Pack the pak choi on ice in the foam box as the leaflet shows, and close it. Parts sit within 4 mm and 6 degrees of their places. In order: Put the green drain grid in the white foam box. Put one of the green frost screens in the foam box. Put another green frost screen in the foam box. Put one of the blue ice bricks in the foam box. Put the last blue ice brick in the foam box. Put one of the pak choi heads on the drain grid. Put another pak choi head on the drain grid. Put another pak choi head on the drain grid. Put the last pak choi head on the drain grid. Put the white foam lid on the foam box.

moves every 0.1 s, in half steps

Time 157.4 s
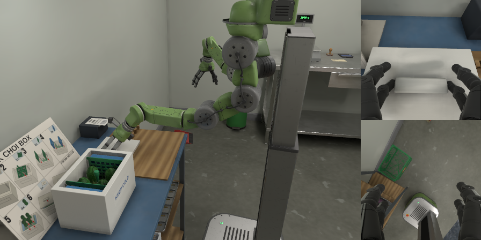C526 R536642682493599513593501537126t518426647i518574647m482574647r482426647e573602608 L413673541437576513519500598111t518564646i518437647m482445647r482557646e525616507

L506462500
L513442500
L521432499
L527440496
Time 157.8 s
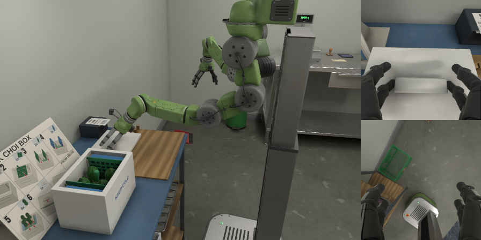C526 R536642682493599513593501537126t518426647i518574647m482574647r482426647e573602608 L416662541436576513519500598111t518564646i518437647m482444647r482556646e528614506

L520462496
hold
hold
hold
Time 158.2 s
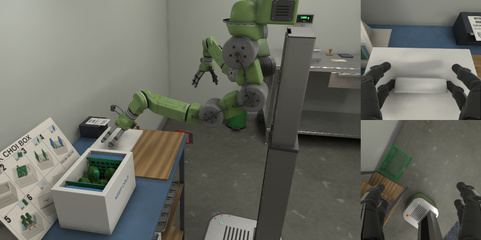C526 R536642682493599513593501537126t518426647i518574647m482574647r482426647e573602608 L418658541437576513519500598111t518564646i518437647m482445647r482556646e529614506

hold
L501492498
L503484497
L502468494
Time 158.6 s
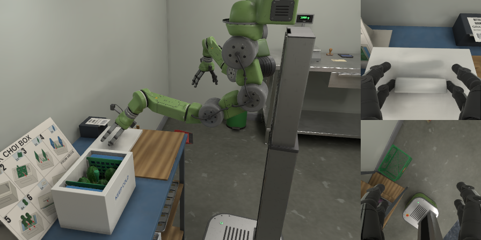C526 R536642682493599513593501537126t518426647i518574647m482574647r482426647e573602608 L418657541437576513519500598111t518564646i518437647m482445647r482556647e529613506

L504452489
L502432480
L502422469
L502412454
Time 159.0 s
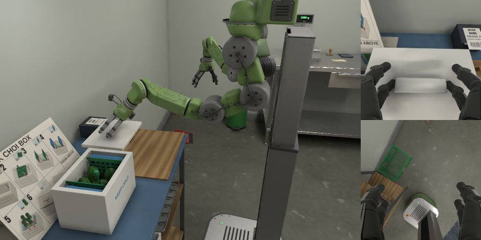C526 R536642682493599513593501537126t518426647i518574647m482574647r482426647e573602608 L418642536436576513520500598111t518564646i518437647m482445647r482556647e530610505

L505412441
L506420424
L506432411
L505444401500498500500
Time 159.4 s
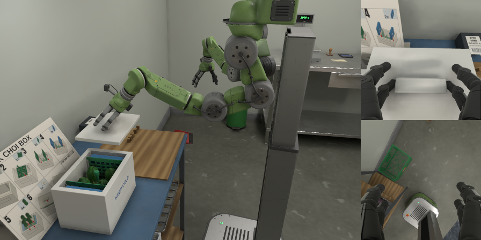C526 R536642682493599513593501537126t518426647i518574647m482574647r482426647e573602608 L419627520436576513520500598111t518564646i518437647m482445647r482556647e530605501

L507458395
L506474391
L507486389
L507496387
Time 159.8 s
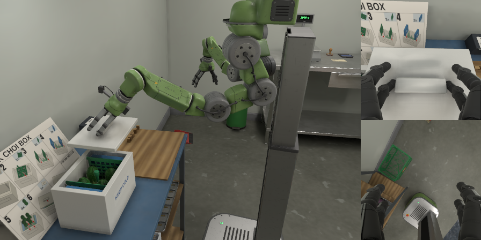C526 R536642682493599513593501537126t518426647i518574647m482574647r482426647e573602608 L420622497436576513519499598111t518564646i518437647m482445647r482556647e531603497

L506508391498498499500
L505520399
L506526411
L505526432
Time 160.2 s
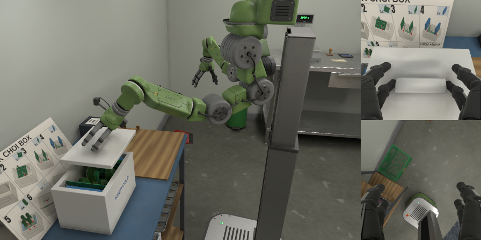C526 R536642682493599513593501537126t518426647i518574647m482574647r482426647e573602608 L420626477437576512519500598111t518564646i518437647m482445647r482555647e530604492

L505522451
L504516470
L503510484
L502504494
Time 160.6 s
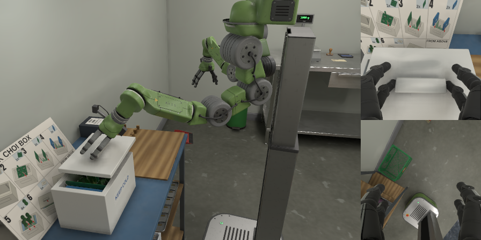C526 R536641682493599513593501537126t518426647i518574647m482574647r482426647e573602608 L421629472437576512518500598111t518564646i518437647m482445647r482555647e529605490

hold
hold
hold
hold
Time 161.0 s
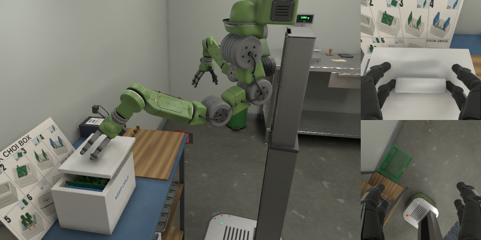C526 R536642682493599513593501537126t518426647i518574647m482574647r482426647e573602608 L421630472437576512518500598111t518564646i518437647m482445647r482555647e529605490

hold
L504496501
hold
hold
hold
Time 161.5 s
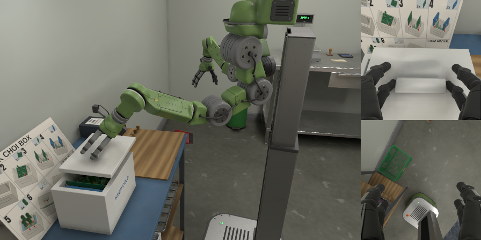C526 R536642682493599513593501537126t518426647i518574647m482574647r482426647e573602608 L421629472437576512518500598111t518564646i518437647m482445647r482555647e530605490

L501502485
L497504470
L494506454
L491510449
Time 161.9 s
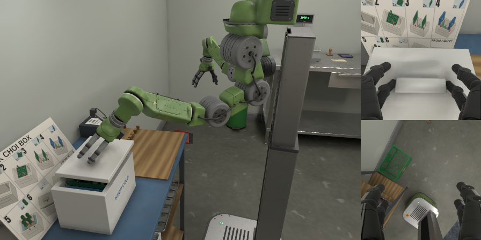C526 R536642682493599513593501537126t518426647i518574647m482574647r482426647e573602608 L420630465437576512518500598111t518564646i518437647m482446647r482555647e528604488

L492512453
L497512465500500500500
L500512481
L502510494
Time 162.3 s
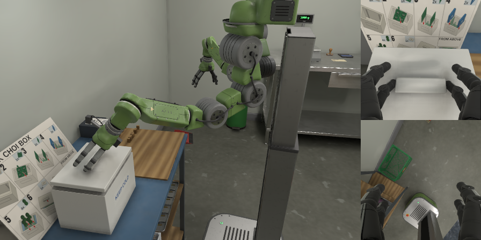C526 R536641682493599514593501537126t518426647i518574647m482574647r482426647e573602608 L418633459437576512519500598111t518564646i518437647m482446647r482555647e525604485

L504512501
L504512501
L502510501
L503510499
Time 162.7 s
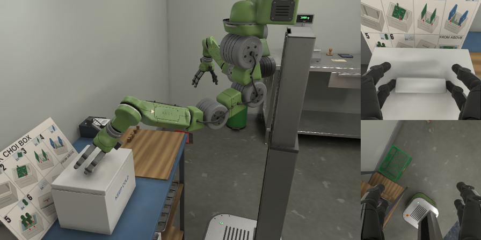C526 R536642682493599513593501537126t518426647i518574647m482574647r482426647e573602608 L419636459437576512518500598111t518564646i518437647m482446647r482555647e525605485

L503510499
L503510499
Lm500498499r500501500
Lm500497499
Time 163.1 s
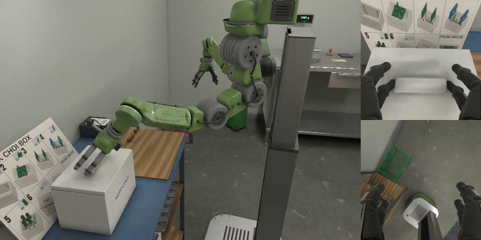C526 R536642682493599513593501537126t518426647i518574647m482574647r482426647e573602608 L419637459436576512518500598111t518564646i518437647m482444647r482556646e525606486

L502502501
L502496501r500498500
Lm500498500r500499500
L503496499
hold
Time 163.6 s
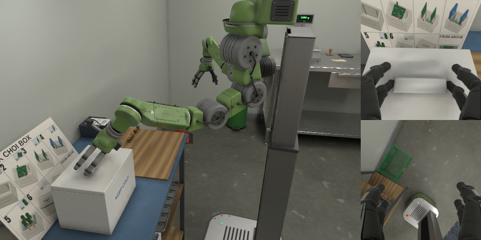C526 R536642682493599513593501537126t518426647i518574647m482574647r482426647e573602608 L419636459437577512518500598111t518564646i518437647m482441646r482557646e525606486

hold
Lm500497500r500504500
Lm500498500
Lr500505500
Lm500498500r500505499
Lr500505499
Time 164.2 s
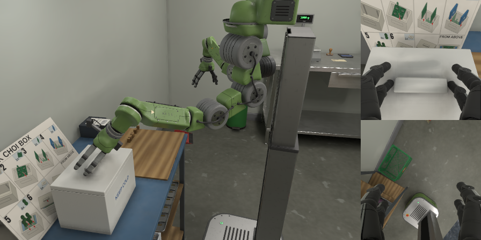C526 R536641682493599514593501537126t518426647i518574647m482574647r482426647e573602608 L419636459437577512518500598111t518564646i518437647m482439646r482562646e525605486

Lr500504499
Lm500499501r500502501
Lr500500501
hold
Lm500498500r500498500
Lm500497500
Lm500496499
L503496499m500496499
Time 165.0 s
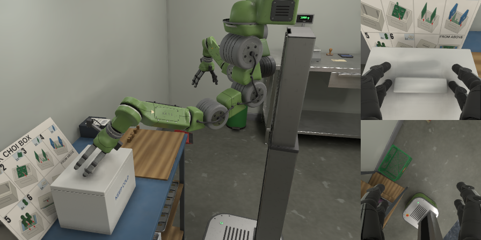C526 R536642682493599513593501537126t518426647i518574647m482574647r482426647e573602608 L419636459437577512518500598112t518564646i518437647m482435647r482563646e525605486

L503484499m500499499
L502466501m500501500
L502444501m500502500r500501500
L502426501m500502500
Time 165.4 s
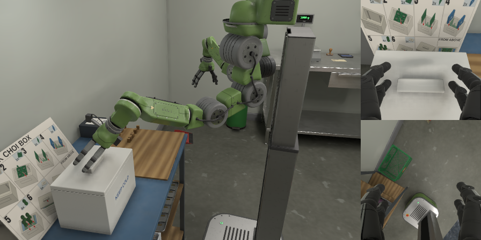C526 R536641682493599514593501537126t518426647i518574647m482574647r482426647e573602608 L419630459437577512518500598112t518564646i518437647m482434646r482563646e525603485

L503418499
L503424499
L500440500
L502460501
